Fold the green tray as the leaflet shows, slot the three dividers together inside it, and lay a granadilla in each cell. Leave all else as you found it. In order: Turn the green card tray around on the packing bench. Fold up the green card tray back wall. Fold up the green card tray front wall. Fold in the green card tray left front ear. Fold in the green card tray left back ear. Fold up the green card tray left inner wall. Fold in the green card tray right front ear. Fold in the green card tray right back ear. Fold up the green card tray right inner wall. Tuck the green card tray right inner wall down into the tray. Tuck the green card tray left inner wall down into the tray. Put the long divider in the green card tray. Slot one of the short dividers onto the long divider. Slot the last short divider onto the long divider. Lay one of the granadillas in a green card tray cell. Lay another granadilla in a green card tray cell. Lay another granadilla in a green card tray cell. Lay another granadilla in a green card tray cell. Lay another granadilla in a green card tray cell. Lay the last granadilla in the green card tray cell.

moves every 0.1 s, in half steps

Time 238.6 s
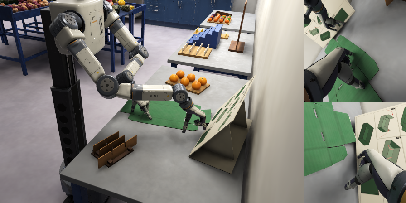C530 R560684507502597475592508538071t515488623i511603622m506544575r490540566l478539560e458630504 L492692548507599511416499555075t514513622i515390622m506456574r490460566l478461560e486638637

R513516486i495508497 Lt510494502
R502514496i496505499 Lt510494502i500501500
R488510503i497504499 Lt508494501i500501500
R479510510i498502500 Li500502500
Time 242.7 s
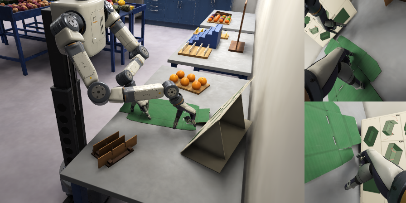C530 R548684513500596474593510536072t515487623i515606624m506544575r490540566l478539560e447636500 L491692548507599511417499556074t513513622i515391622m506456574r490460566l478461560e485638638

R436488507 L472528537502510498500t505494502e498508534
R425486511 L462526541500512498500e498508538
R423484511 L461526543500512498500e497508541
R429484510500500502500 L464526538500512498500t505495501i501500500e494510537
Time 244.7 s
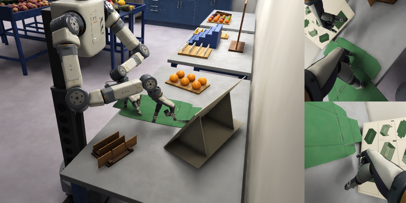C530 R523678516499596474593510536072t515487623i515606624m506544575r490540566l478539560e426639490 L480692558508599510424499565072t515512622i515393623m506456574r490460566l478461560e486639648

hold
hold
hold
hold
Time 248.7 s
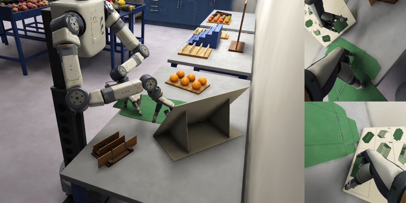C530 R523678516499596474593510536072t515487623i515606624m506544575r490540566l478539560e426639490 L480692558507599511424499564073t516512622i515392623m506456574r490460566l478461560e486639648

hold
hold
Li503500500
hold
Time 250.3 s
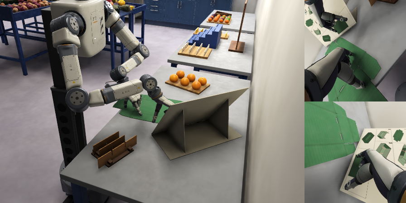C530 R523678516499596474593510536072t515487623i515606624m506544575r490540566l478539560e426639490 L480692558507599511423499564073t516512622i516392623m506456574r490460566l478461560e486639648

hold
hold
hold
Lt499495501
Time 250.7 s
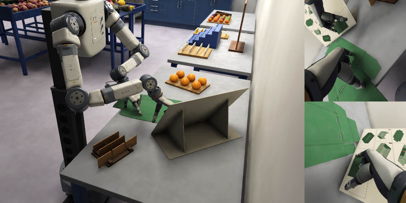C530 R523678516499596474593510536072t515487623i515606624m506544575r490540566l478539560e426639490 L480692558507599511424499564073t516512622i516392623m506456574r490460566l478461560e486639648

hold
Li502500500
hold
hold
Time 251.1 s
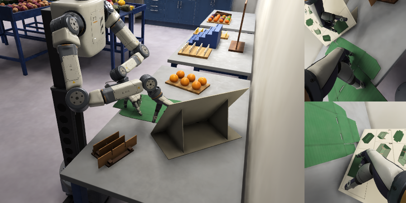C530 R523678516499596474593510536072t515487623i515606624m506544575r490540566l478539560e426639490 L480692558507599511423499564073t516512622i515392623m506456574r490460566l478461560e486639648

hold
hold
R511504509500506500500 L501528508
R522508520502512500500 L501532508
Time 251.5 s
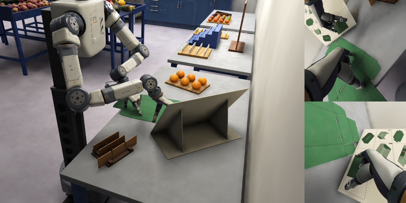C530 R524678517499596474594510534072t515487623i515606624m506544575r490540566l478539560e426639490 L480692558508599511424499564073t515512622i515392623m506456574r490460566l478461560e486639648

R538514536502520502500
R547520543502528502500
R554522548504530502500
R551522544504530500500 Lt502495501
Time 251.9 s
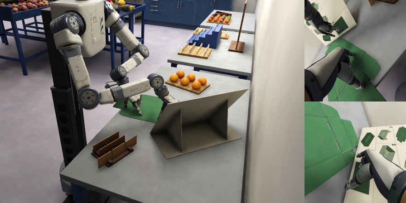C530 R532682526493597477598511517072t515487623i515606624m506544575r490540566l478539560e435643501 L480692558507599511424499564073t514512622i515392623m506456574r490460566l478461560e486639648

R551522526502526500500
R545524507500520500500 Li504501500
R537518486500512500500
R527510473
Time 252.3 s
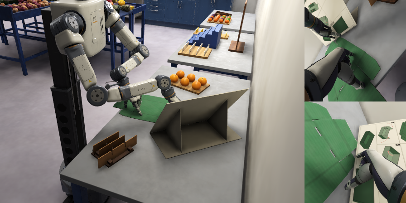C530 R540685527491597478599511505072t515487623i516604624m506544575r490540566l478539560e442644509 L480692558507599511424499564073t514512622i515392623m506456574r490460566l478461560e486639648

R524504465
R528504461 Lt502495501
R531506458i497506497 Lt503496501
R535510458i497512496
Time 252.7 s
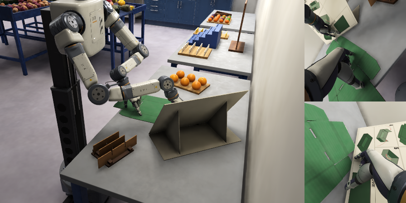C530 R544684523492597479599509506067t515487623i520596627m506544575r490540566l478539560e445642508 L480692558508599511424499565071t513510622i518391623m506456574r490460566l478461560e486639648

R538510461i496515495 L501532508500502496500i501502500
R540512465i494517494 L501532510t505497501i500502500
R541512467i492521492 Lt506498501i499502500
R537512472i491523491 Lt507499501i499502500
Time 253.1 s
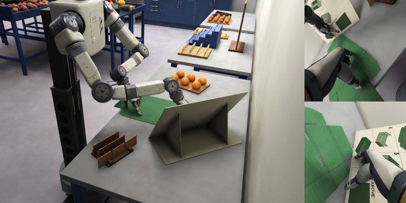C530 R550684520492598479599509507068t515488623i521597626m506544575r490540566l478539560e450639509 L480691558508599511424499566069t512508622i518392623m506456574r490460566l478461560e486639648

R528512477i491521490 Li498502500
R520512478i490522490
Ri489522489 Li497502500
Ri488521489 Lt508500501
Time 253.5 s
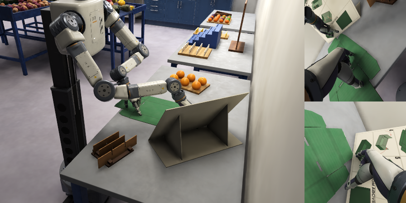C530 R552684519492598479599509507072t515488623i519605623m506544575r490540566l478539560e452638509 L480691558508599511425499566067t511507622i516393623m506456574r490460566l478461560e486639648

Ri488516491 Li498500499
Ri487511493 Lt509500501i498500499
Ri488507495 Li498499499
Ri489504497
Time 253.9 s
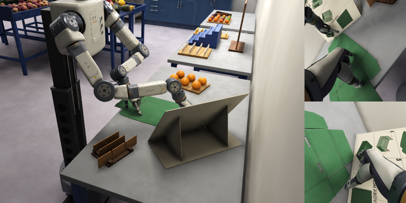C530 R552685519492597479599509507073t515487623i513607622m506544575r490540566l478539560e452638509 L480691558508599511425499566067t511507623i515394623m506456574r490460566l478461560e486639648

Ri492502498
Ri494501499
Ri496500499 Lt510501500i499498498
Ri497499500
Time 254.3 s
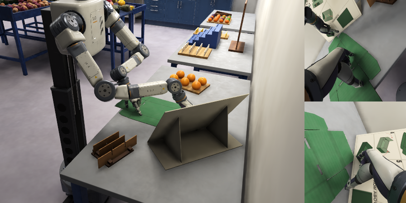C530 R553685518492597479599509506071t515487623i511602623m506544575r490540566l478539560e452638509 L480691558508599511425499566067t511507623i515394623m506456574r490460566l478461560e486639648

Ri498498501 Li499497498
Ri499497501 Li499497498
Ri500496501 Li499497498
Ri501496501
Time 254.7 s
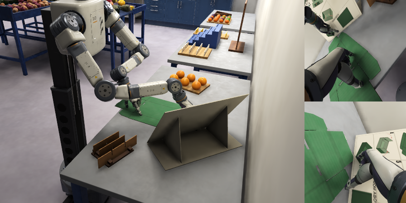C530 R553684518492597478599509506069t515488623i512600624m506544575r490540566l478539560e452638509 L480691558508599511425499566067t511507623i515393623m506456574r490460566l478461560e486639648

Ri501496501
Ri501496501
Ri501496501 Li500497498
Ri502508499
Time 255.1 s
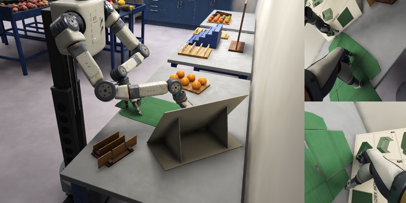C530 R553685517492597478599510505067t515488623i514596626m506544575r490540566l478539560e452638510 L480691558508599511425499566067t511507622i515393623m506456574r490460566l478461560e486639648

Li500496498
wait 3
Ri499503499
Li500496498
Ri499504498
Ri498505498
hold
R502504500t500508501i499493500 L499532510
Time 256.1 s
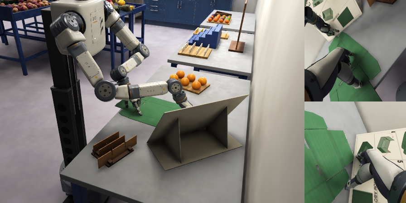C530 R552685517491597478599510505071t515487623i516604625m506544575r490540566l478539560e453638510 L480691558508599511425499566068t511507622i515392623m506456574r490460566l478461560e486639648

R497502506t500512502i499489501 L499526510i500496498
R490498517500500500500t500515501i499485501 L499524510
R483494528t500512500i500487500 L499522510
R480492535t500510500i500489500
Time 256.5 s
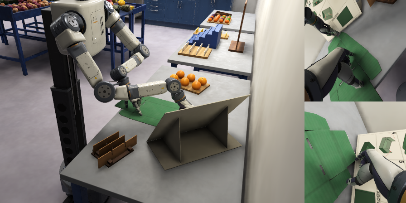C530 R551685520491597478599510505047t516504625i515588626m506544575r490540566l478539560e451639510 L480691558508599511425499566069t513508623i515392623m506456574r490460566l478461560e486639648

R474494535502502498500t500512500i500489500 Lt508500501i500497498
R469496530502506496500t500512500i500488500
R464496518503512494500t500510500i500488500
R462498506503516492500t500509500i500488500 L501524510
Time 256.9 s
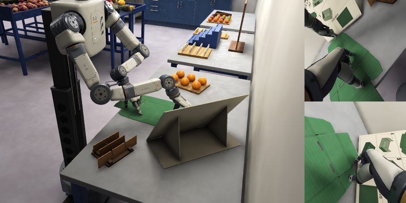C530 R545683526493598480600507501026t515517625i515573626m506544574r490540566l478539560e445643510 L480691558508599511425499566070t515510623i515393623m506456574r490460566l478461560e486639648

R464500498503516490500t500509500i500495500 L502524516500498498500
R465502494503516490500t500503500i500498500 L503524524500496498500t505498501i501496498
R465502492505516489500t501511497i502486496m500500498r500500498l501500499 L506524534500494498500
R465502494505518489500t500504500i500498500m500499500r500500499l501500500 L509524539500492496500
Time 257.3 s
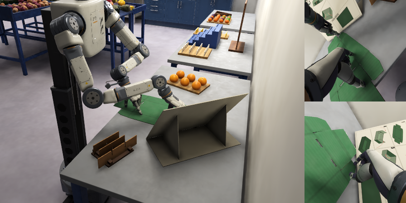C530 R537683525499598483599499490014t516526624i516564625m506544574r490540566l479539559e436647509 L480691561507599511423499564071t517510623i516392623m506456574r490460566l478461560e486639651

R465502494503516490500t500513497i501489497m500500499r500500499l500500499e455514493 L511524543500492496500t503497500
R465502494503516490500t499497501i499506502 L511524545500492496500t502497500i499497498
R465500494503516488500t499497501i499505501m500500501r500500501l500500501 L511522545500492498500t502496500
R467502496503518488500 L511524545500492496500t502497501e498500536
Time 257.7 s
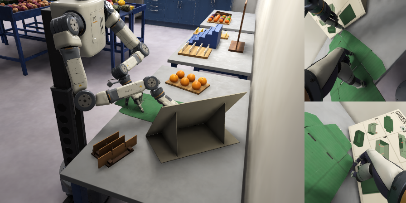C530 R530683524505599485597492479009t515529624i516563625m506544573r490540565l478539559e427650509 L482691567507599511420499561072t519511622i516391622m506456574r490460566l478461560e486639657

R467502496503518490500 L511524545500492496500t501497501i499499499
R467502494505516489500 L509524545502492496500t500496501
R465500494505516489500 L509522545502492496500
R465500494503516490500 L509522543502492496500t499495501i498499499
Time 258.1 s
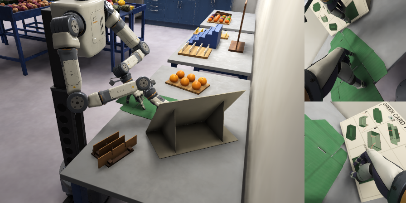C530 R523683523511599487593485467012t515528625i515565625m507543575r490540566l479539560e418653510 L484691574506599511418499557073t519512622i516391622m506456574r490460566l478461560e486638662

R465502496503516490500 L509522541500494496500
R467502496503518490500 L508522537500494496500
R469504493503518490500 L508522531i499500499
R473504491503516490500 L505524524502496496500
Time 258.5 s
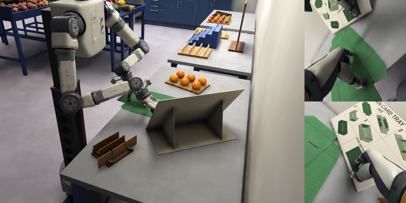C530 R517682522517598487587479456012t515528625i515565625m507543575r490540566l479539560e409655512 L485691579506599511416499554072t517511622i515392622m506456574r490460566l478461560e485638667

R482506484503512492500 L504530518
R492508481503508494500 L502534514
R502510480
R506510481i499504501 Lt501495501
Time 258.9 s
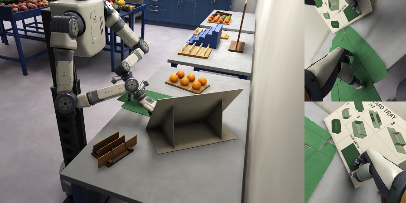C530 R514683520522597488584476451010t515528625i516561624m507543575r490540566l479539560e404655513 L485692579506599512415499553072t516512622i515392623m506456574r490460566l478461560e485638667

R508510485498502502500 Li500500499
Ri498507502
Ri498508502
Ri498509502
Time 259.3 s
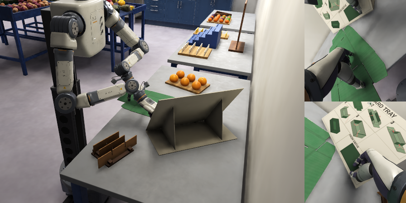C530 R514683518521597488583475450010t515528625i516561625m507543575r490540566l479539560e405655513 L485692579505599512415498553072t516511622i515392622m506456574r490460566l478461560e485638667

Ri498509502
Ri498510502
Li501500499
Ri498509501 Li501500500
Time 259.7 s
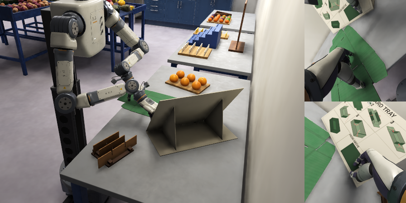C530 R514683518521597488583475450011t515528625i515564626m507543575r490540566l479539560e405655513 L485692579506599512415498553072t515512622i515392622m506456574r490460566l478461560e485638667

Ri498509501
hold
Li500501500
hold
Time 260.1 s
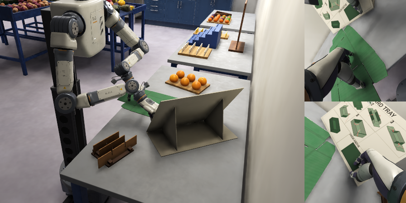C530 R514684518521597488583476450013t515528625i514568626m507543575r490540566l479539560e405655513 L485692579506599512415499553073t515512622i515392623m506456574r490460566l478461560e485638667

Ri499504500
hold
R504502500i499502500
Li501501500
Ri499500500
Ri500499500 Lt503495501
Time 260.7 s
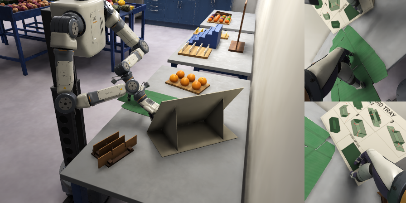C530 R514684518521597487583476450014t515528625i514570626m507543575r490540566l479539560e405655513 L485692579506599512415499553073t515512622i515392623m506456574r490460566l478461560e485638667

Ri500498500
Ri500497500
hold
Ri500498500
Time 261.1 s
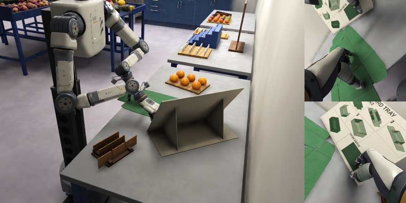C530 R515684518521597487583476450013t515528625i515567626m507543575r490540566l479539560e405655513 L485692579506599512415499553073t515512622i515392623m506456574r490460566l478461560e485638667

hold
hold
hold
hold
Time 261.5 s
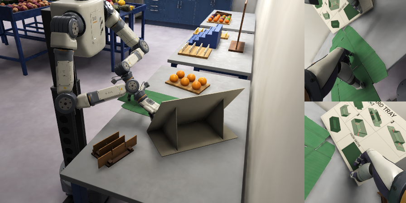C530 R515684518521597487583476450012t515528625i515565626m507543575r490540566l479539560e405655513 L485692580506599512415499553073t515512622i515392623m506456574r490460566l478461560e485638667

Ri500501500
hold
hold
hold
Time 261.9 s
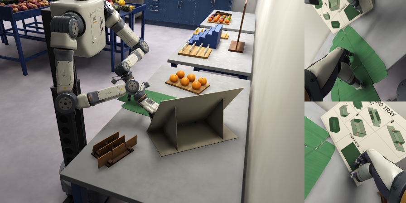C530 R514684518521597488583476450012t515528625i515565626m507543575r490540566l479539560e405655513 L485692580506599512415499553073t515512622i515392623m506456574r490460566l478461560e485638667

hold
hold
hold
hold
Li502500500
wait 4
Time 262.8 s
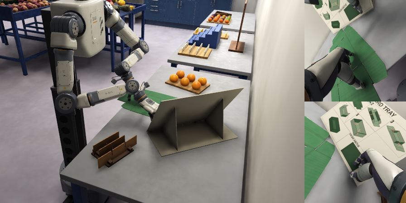C530 R515684518521597487583476450012t515528625i515565626m507543575r490540566l479539560e405655513 L485692580506599512415499553073t515512622i515392623m506456574r490460566l478461560e485638668

hold
hold
hold
hold
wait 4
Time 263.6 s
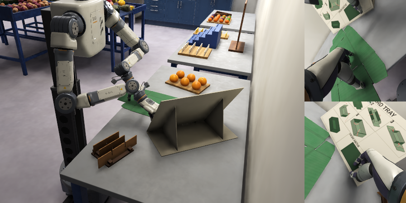C530 R515684518521597487583476450012t515528625i515565626m507543575r490540566l479539560e405655513 L485692580506599512415499553073t515512622i515392623m506456574r490460566l478461560e485638668

hold
hold
hold
hold
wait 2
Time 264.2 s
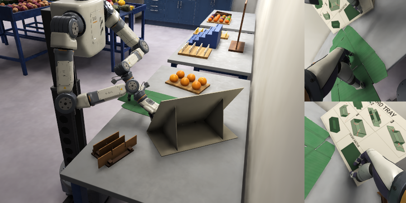C530 R515684518521597487583476450012t515528625i515565626m507543575r490540566l479539560e405655513 L485692580506599512415499553073t515512622i515392623m506456574r490460566l478461560e485638668

hold
hold
hold
hold
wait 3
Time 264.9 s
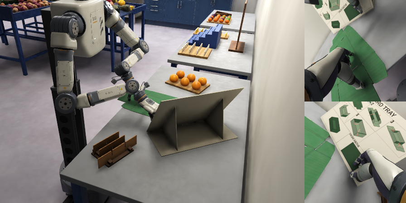C530 R515684518521597487583476450012t515528625i515565626m507543575r490540566l479539560e405655513 L485692580506599512415499553073t515512622i515392623m506456574r490460566l478461560e485638668

hold
hold
R507502495
R513502490
R522504485e517496490
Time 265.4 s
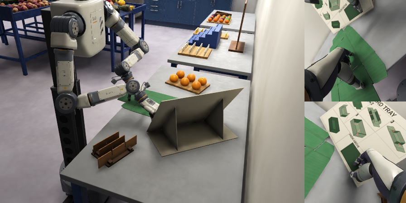C530 R516684517521597488583476450011t515528625i515563625m507543575r490540566l479539560e405655512 L485692580506599512415499553073t515512622i515392623m506456574r490460566l478461560e485638668

R528506485e523496489
R534508484e527496493
R537510486i499507501
R537510486i498510502
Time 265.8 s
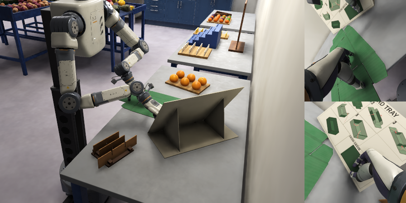C530 R521684515521597488583476451008t515528625i516557623m507543575r490540566l479539560e410654511 L485692580506599512415499553073t515512622i516392623m506456574r490460566l478461560e485638667

R537512486i498512502
R539512486i498514503
R541512487i497517503
R539514488i497519504
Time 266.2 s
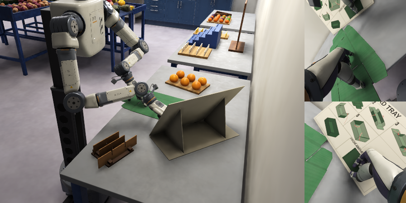C530 R527684514521597487583475451007t515528625i516556623m507543575r490540566l479539560e415654512 L485692580506599512415499553072t515511622i516391623m506456574r490460566l478461560e485638667

R535514490i497521504
R529514489i497523504 Li501501500
R525512489i496525504
Ri496526504
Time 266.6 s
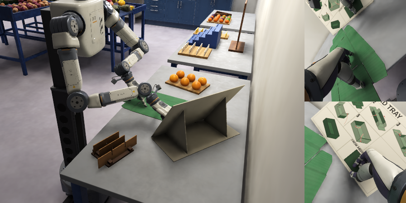C530 R530685514521597487583475451008t515528625i516557624m507543575r490540566l479539560e419654513 L485692580506599512415499553072t515511622i516391622m506456574r490460566l478461560e485638667

R513512490i496528504
Ri496528503 Lt504497501i501502500
Ri497528502
Ri497528502
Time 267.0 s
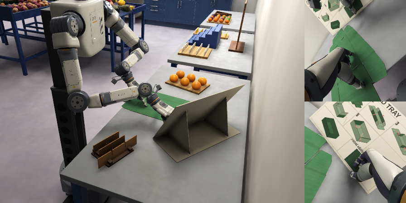C530 R531685514521597487583475451010t515528625i515563625m507543575r490540566l479539560e420654513 L485692580506599512415499552072t515511622i516391622m506456574r490460566l478461560e485638667

Ri497528501
L499534510
Li500502500
Li500503500
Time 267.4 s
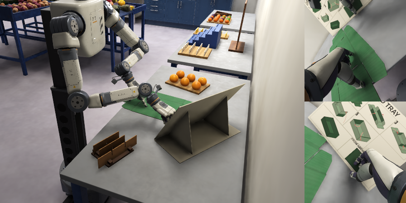C530 R531685514521597488583476451013t515528625i515568626m507543575r490540566l479539560e420654513 L485692580506599512415498552071t515510622i515391622m506456574r490460566l478461560e485638667

hold
Li501503501
Ri498519501
Ri498517501
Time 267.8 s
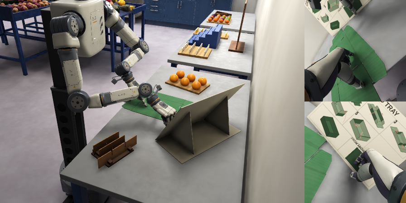C530 R531685514521597488583476451015t515528625i514571626m507543575r490540566l479539560e420654513 L485692579506599512415498553071t515510622i515392623m506456574r490460566l478461560e485638667

Ri498515501
R511508493i499513501
R517504494i499512501
R526504497i499510500 Li502502500
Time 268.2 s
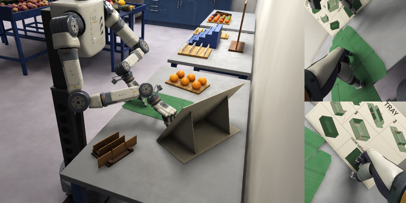C530 R532685514521597487583476451015t515528625i514571627m507543575r490540566l479539560e420654513 L485692579506599512415498552071t515510622i514392623m506456574r490460566l478461560e485638667

R536506502i499510500
R543506505i499510500
R543508507i499511501
R543510507i499512502 Li503501500
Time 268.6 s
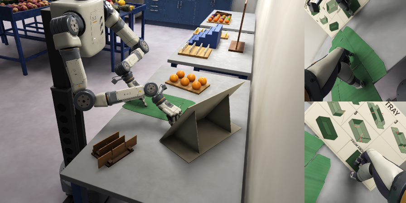C530 R538685515521597487583476450012t515528625i515565625m507543575r490540566l479539560e426653515 L486691580505599512415498552070t516510622i514393623m506456574r490460566l478461560e485638667

R543512509i499513502 Li503501500
R544512511
R544514511 Li503500500
R544516513i498517502e537488504
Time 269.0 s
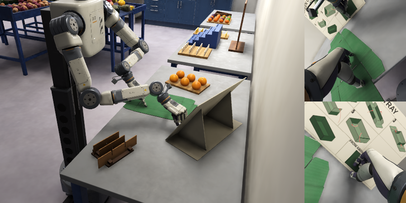C530 R545685518521597487583475451010t515528625i515562624m507543575r490540566l479539560e433652519 L486691580505599512415498552066t517507623i515394623m506456574r490460566l478461560e485638667

R542518513e540482493 Li503499499
R542518513i498519503e540480493
R542520513i498520503e538482500 Li503498499
R538520516i498521503e536484500
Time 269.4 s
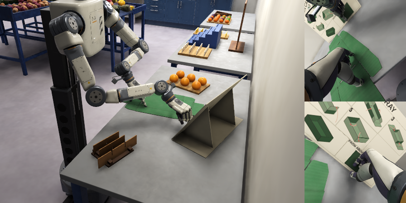C530 R551685522522597487583475451010t515528625i516561625m507543575r490540566l479539560e440649518 L486691579505599512415498552061t515501623i517394624m506456574r490460566l478461560e485637667

R536522514i498522502e534484500 Li501497498
R529522511i498523502e529486503
R525522507 Li500496498
R518522502i498524502
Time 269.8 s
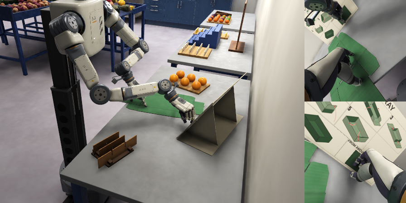C530 R555685525522597487583474451011t515528625i515563625m507543575r490540566l479539560e444646518 L486691579505599512415498552058t513498623i516394623m506456574r490460566l478461560e486637667

Li500496498
R511522495i498523502 Li500496498
Ri498523502 Li500496498
hold
